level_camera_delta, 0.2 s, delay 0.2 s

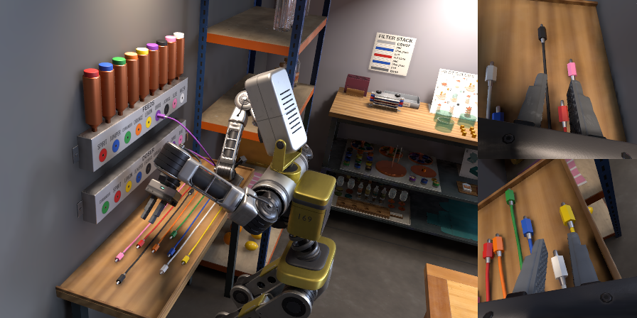R 66 976 1679, 18 60 78, 87 28 -41, 24. L -215 898 1242, -41 67 -61, -84 -3 54, 24. Base. Camera 1038, 4 46 89, 100 -10 0

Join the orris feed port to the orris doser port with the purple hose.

R412510537509488523501 L477549474496481499500 B500500500
